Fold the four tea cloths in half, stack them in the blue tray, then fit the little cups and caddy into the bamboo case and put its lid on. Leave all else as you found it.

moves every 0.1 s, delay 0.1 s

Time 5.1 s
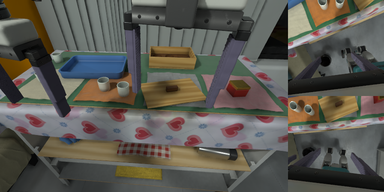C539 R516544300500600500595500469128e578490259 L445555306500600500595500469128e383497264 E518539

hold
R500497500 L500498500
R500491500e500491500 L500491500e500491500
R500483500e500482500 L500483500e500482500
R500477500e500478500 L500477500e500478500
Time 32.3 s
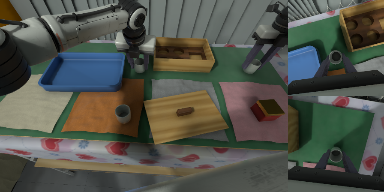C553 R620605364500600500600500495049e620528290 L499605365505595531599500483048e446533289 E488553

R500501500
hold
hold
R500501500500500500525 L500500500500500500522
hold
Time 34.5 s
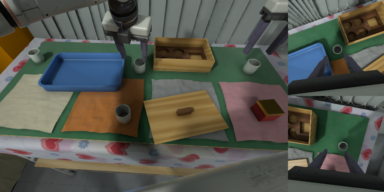C553 R608582359500600501600500496074e622519286 L494586357507595529597501474069e435521287 E488553

R459500483 L484500493498513503500
R459500482500498501500 L483501492497512502497
R460500482500498501500 L483502491497512502500
R460500482499498501500e497494503 L483502492498513503500e485499495
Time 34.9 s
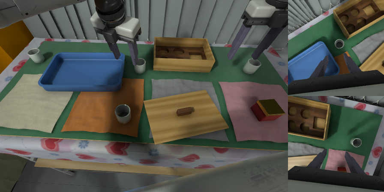C553 R590581351501600501600499499077e624518284 L486586354508597524590503456064e428522286 E488553

R460500482499498501500 L483502492498513503500e485498495
R460500483 L482501493498512502496e485500495
R460500483500498500500 L482501492498512502500e487499496
R459500482 L482501492498513503500e488500496
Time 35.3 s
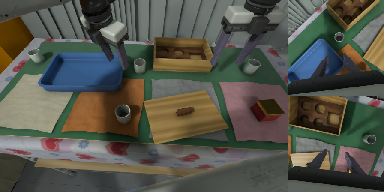C553 R573582344500600500600500501077e621516286 L479586350509597520579505439060e421522284 E488553

R459499482499498501500 L483501492498513503500
R460500482499498501500 L483502492498512502497
R460500483500498501500 L482502492497512502500
R460500482 L482502492497513503500
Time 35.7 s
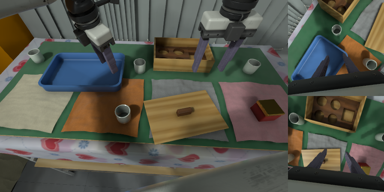C553 R555582336501600500600499504077e616514291 L471587347509598516566506425057e415522281 E488553

R460500482500498500500e479490514 L482501493498512503500
R460500482499498500500e476488514 L483501492498512503496
R459499483499498501500e475490514 L482501492498513502500
R460500483500498501500e473492514 L482501492498513502500
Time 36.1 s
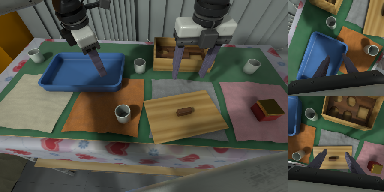C553 R537581328501600500600499507077e607509297 L463587343507599511549506413053e410523279 E488553

R460500482e471492513 L482501493498512503500
R460500482500498500500e469493513 L483502493498512503497
R460500483e467494512 L482501492498512503500
R460500483500498501500e466494510 L482501492498513502500
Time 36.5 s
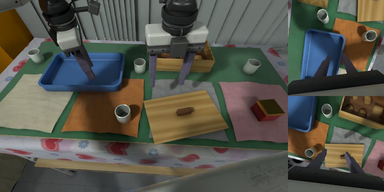C553 R519581320501600500600499510077e593506303 L455588340505600507531505405050e406523277 E488553

R460499482500498501500e465493508 L482501492498513502500
R460500482 L482501492497512503496
R460500483500498501500 L482502493498512503500
R461504484 L484502494498511502500
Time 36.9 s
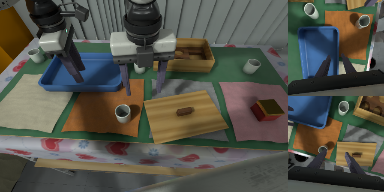C553 R501581312500600501599499512077e577503307 L447588337502600503512502401046e402523274 E488553

R464513484499498500500 L487501494498509502500
R473523488e471508504 L491500496499506501500
R485531494e483511504 L494500498499504501500
R495534498e492514505 L497500499
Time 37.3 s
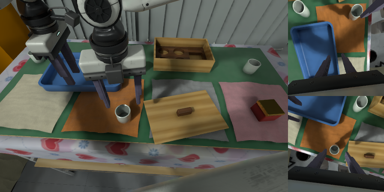C553 R487589306501600500599499515077e561505309 L442589334501600500500500400046e399524272 E488553

R499531499 L500500500500501501500
R500525500
R500520500
R500515500
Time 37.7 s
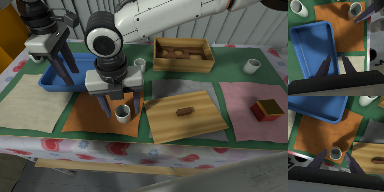C553 R487602306501600500599500514077e558511311 L441589334500600500498500400046e399524272 E488553

R501509500 L500500500
R501505500
hold
hold
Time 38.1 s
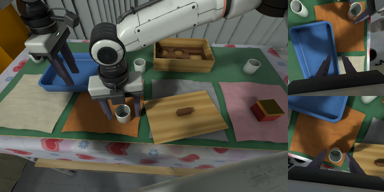C553 R487605306500600500599500514077e558514312 L442589334500600500498500400046e399524272 E488553

R500500500500500500496
hold
hold
R500500500500500500496
hold
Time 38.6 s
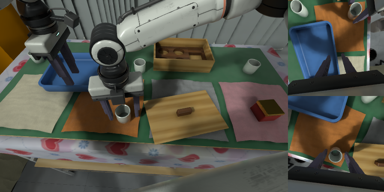C553 R487605306500600500599500514069e558514312 L441589334500600500498500400046e399524272 E488553

R499500500500500500496
hold
R500500500500500500496
hold
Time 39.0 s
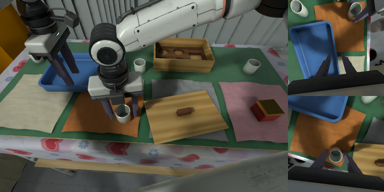C553 R487605306500600500599500514065e557514312 L441589334500600500498500400046e399524272 E488553

R500500500500500500496
hold
R500500500500500500496
hold
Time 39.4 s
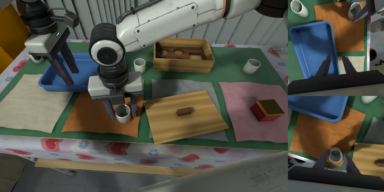C553 R487605306500600500599500514057e557514312 L441589334500600500498500400046e399524272 E488553

R500500500500500500496
hold
R500499500500500500496
hold
hold
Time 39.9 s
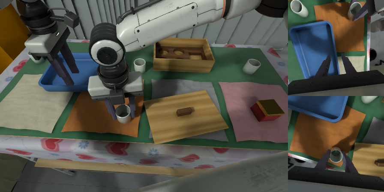C553 R487605306500600500599500514048e557514312 L441589334500600500498500400046e399524272 E488553

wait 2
R500497500 L500501500
R500493500 L500503500
R500487500 L499505500
R500480500 L499506499
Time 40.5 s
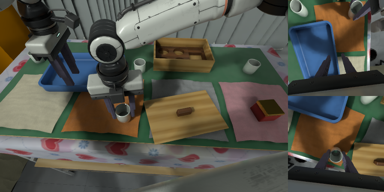C553 R487603306500600500599500514048e558513312 L441590334500600500498500400046e399524272 E488553

R500472500e505484495 L500508499
R502466501e506481494 L500511500e500502500
R507463504500500500500e512482494 L500512501
R514465508 L500512501
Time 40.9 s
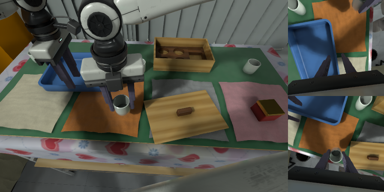C553 R487590306500600500599500514048e560507310 L441594334500600500498500400046e399525272 E488553

R524475513500501500500 L500514500
R532486517500502500500 L500514500
R536494519500502500500 L500513500
R538498520500502499500e534502495 L500512501
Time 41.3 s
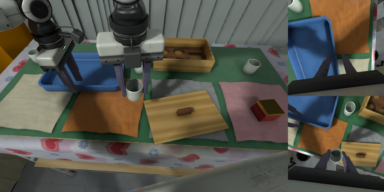C553 R499580312499600500599501513048e572503308 L441600334500600500498500400046e399528273 E488553

R538500520500502499500e533502493 L500511500
R538500521500502499500e532505493 L500509500
R538500521500502500500e531506492 L499507500
R538501521500502500500 L500505500
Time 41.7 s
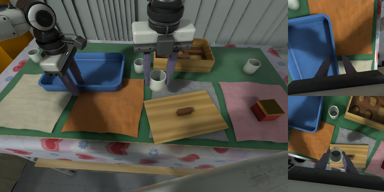C553 R516580321500600500600500510048e587505305 L441604334500600500498500400046e399530273 E488553

R537500520500502499500 L500504500
R537500520500502499500
R537500521500502499500
R538500520500503500500 L500500500
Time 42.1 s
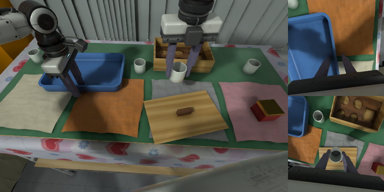C553 R532580330500600500600500507048e600508301 L441606334500600500498500400046e399531273 E488553

R538500520e520504488
R537500521501502499500 L500500500500500500496
R537500521501502499500
R538500520500502500500
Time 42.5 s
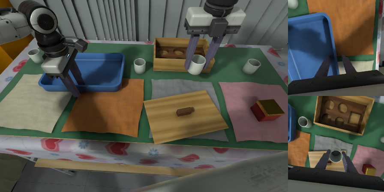C553 R549580340500600500600500503048e609511296 L441606334500600500498500400046e399531273 E488553

R538500520500502500500
R537500520501502499500 L500500500500500500496
R537500520501502499500e507502494
R537500521500502500500e505500495 L500500500500500500496
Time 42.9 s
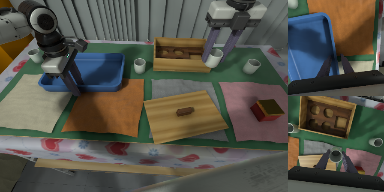C553 R566581348500600500600500500048e615515292 L441606334500600500498500400038e399531273 E488553

R537499521500502500500
R537500520501502499500 L500500500500500500496
R537501520501502499500
R537503520500502499500 L500500500500500500496
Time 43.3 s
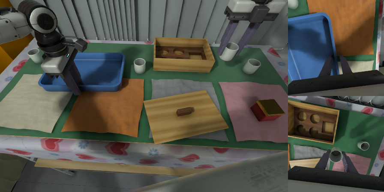C553 R582580358500600500600500497048e617516291 L441606334500600500498500400030e399531273 E488553

R533511518500502499500 L500500500
R527519515 L500500500500500500496
R518525510501501500500
R509529506e500507502 L500500500500500500496
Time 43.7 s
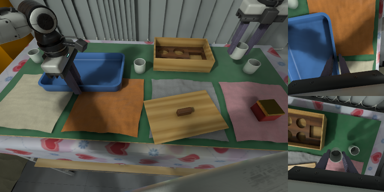C553 R596587365500600499600500495048e616519292 L441606334500600500498500400022e399531273 E488553

R503528502
R500525500 L500501500500500500496
R500522500
R500518500 L500500500500500500496
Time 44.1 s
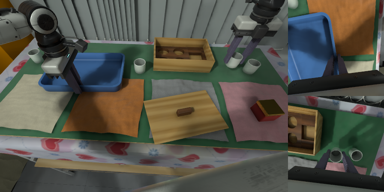C553 R597599366500600500600500495048e616523293 L441606334500600500498500400014e399531273 E488553

R500514500
R500511500 L500499499500500500497
R500507500
R500504500 L500500500500500500497
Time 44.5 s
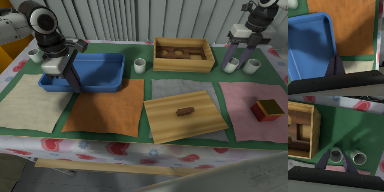C553 R597605366500600500600500495048e616525294 L441606334500600500498500400005e399531273 E488553

hold
hold
L500499500500500500506
hold
hold
